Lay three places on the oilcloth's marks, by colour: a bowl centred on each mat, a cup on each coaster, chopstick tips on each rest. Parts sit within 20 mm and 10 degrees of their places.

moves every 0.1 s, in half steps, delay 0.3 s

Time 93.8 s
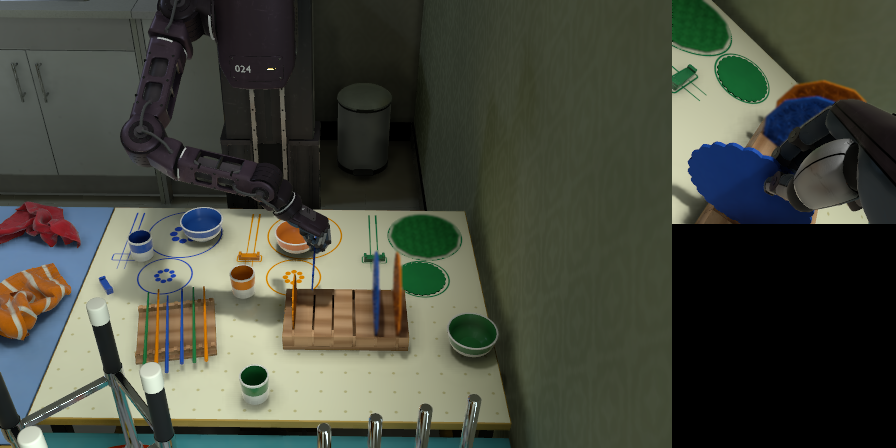C537 R492752564500600500600500499000t513536604i520545605m506545605r492536548l482534543e405695578

R423480536500500520500
R401480517500498524500
R385488508501498527500
R379500506502500529500e427456512
R378510505502500529500e428458519
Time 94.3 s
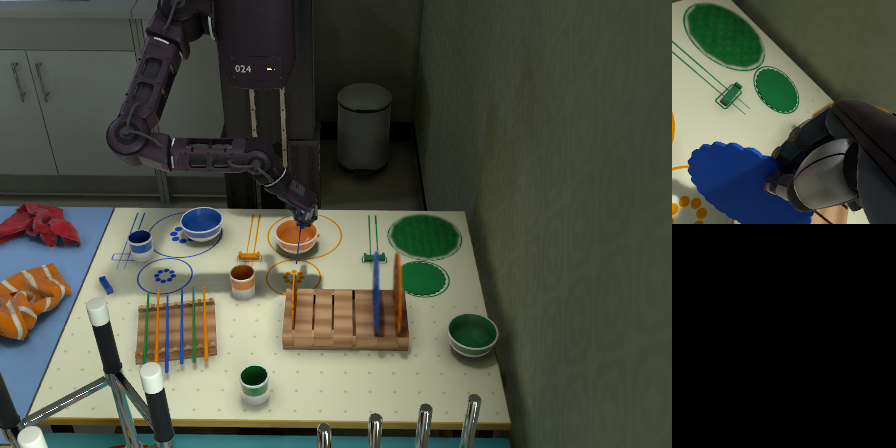C537 R481748581492600500600508498000t513536604i520545605m506545605r492536548l482534543e396696582

R378516505500500529500
R378518505500500530500
R378518505500500530500
R380524504502500529500
R385534504502500529500
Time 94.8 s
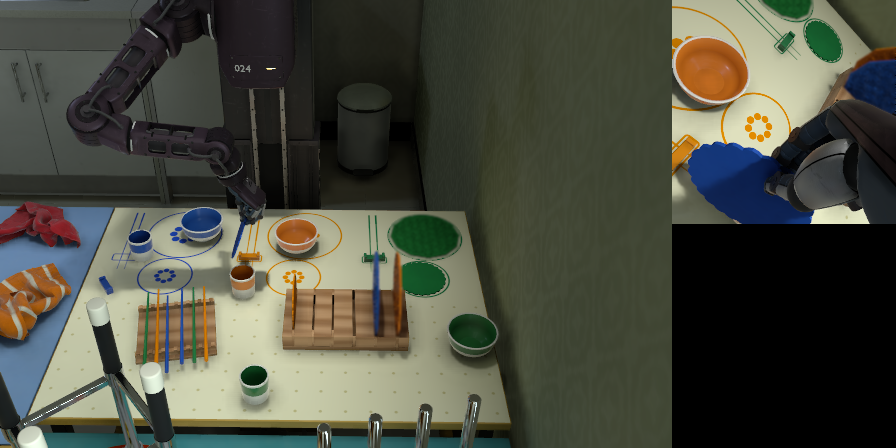C537 R449749583468595500595532498000t513536604i520545605m506545605r492536548l482534543e376686586

R393546505500500529500
R406556505499498526500
R427564503499498522500
R451568502500500515500e504518506
R479568502
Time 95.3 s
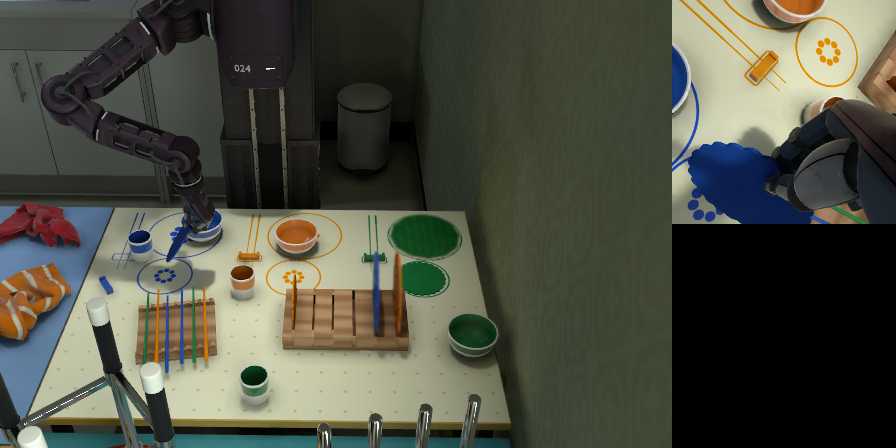C537 R417756584445584501584555499000t513536604i520545605m506545605r492536548l482534543e363681597

R509566500t506539472m498480486l500501499
R526564501499500502500
R530560500
R528552501
R520544500t506537473m498478485
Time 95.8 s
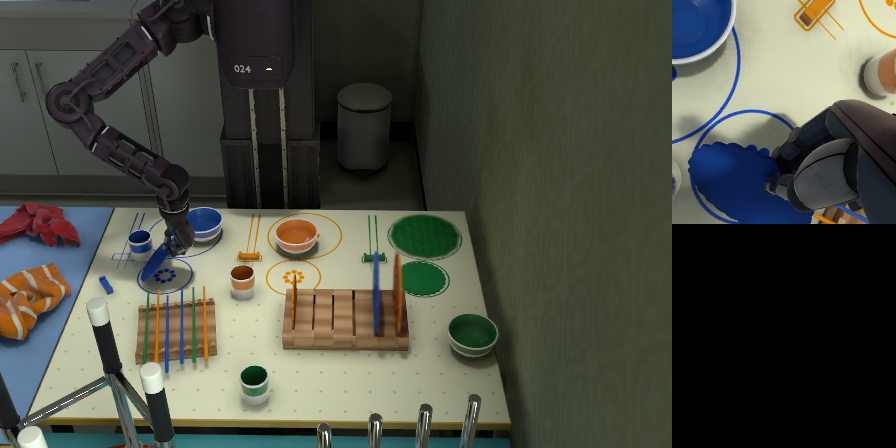C537 R406774585436577501577564499000t513536604i520545605m505545605r492536548l482534543e365687599

R515532500
R509520500
R506512501t507536474i494475486m498477483
hold
hold
